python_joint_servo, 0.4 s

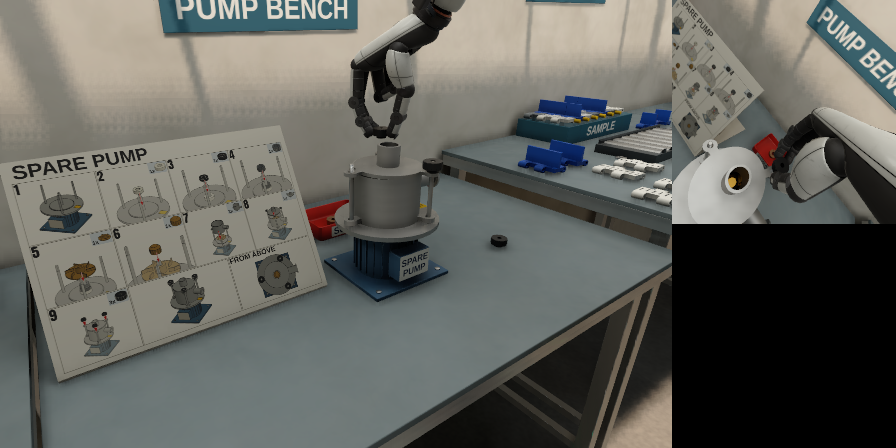R joints -1 15 104 -2 29 -16, 695 38 257, -2 -1 -100, 100 9 -2, 22, tips 21 43 177, 33 86 178, 9 87 178, -14 60 80, -31 60 73. Torso joints 542. Base. Camera 215 708 426, 61 -68 -41, -75 -66 -1
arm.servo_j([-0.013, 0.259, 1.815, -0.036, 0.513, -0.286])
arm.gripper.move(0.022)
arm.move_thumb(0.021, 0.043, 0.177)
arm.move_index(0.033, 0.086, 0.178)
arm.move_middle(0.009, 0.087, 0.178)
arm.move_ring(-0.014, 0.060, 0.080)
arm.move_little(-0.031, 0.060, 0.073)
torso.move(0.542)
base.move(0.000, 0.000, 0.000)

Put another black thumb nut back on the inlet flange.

arm.servo_j([-0.006, 0.266, 1.837, 0.020, 0.469, -0.325])
arm.gripper.move(0.008)
arm.move_thumb(0.022, 0.062, 0.172)
arm.move_index(0.032, 0.077, 0.175)
arm.move_middle(0.008, 0.078, 0.174)
arm.move_ring(-0.015, 0.060, 0.079)
arm.move_little(-0.030, 0.059, 0.073)
